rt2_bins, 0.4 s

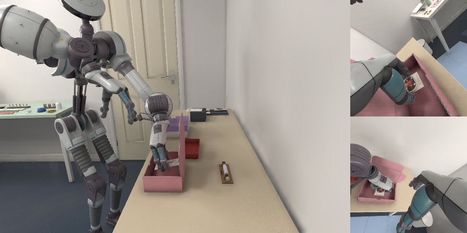R 593 -349 1077, 0 0 -100, 100 0 0, 119, tips 21 -14 152, 30 130 154, 6 130 155. L 696 -221 848, 20 10 -97, -42 91 1, 54, tips 21 -19 153, 30 -94 155, 6 -95 154. Base. Camera 1165 -914 1295, -48 83 -29, 87 49 -6

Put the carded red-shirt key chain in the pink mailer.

0 128 128 128 128 128 128 0 128 128 128 128 128 128 128 128 128 128 128 100 128 128 128 170 127 128 128 128 129 129 128 128 128 128 128 128
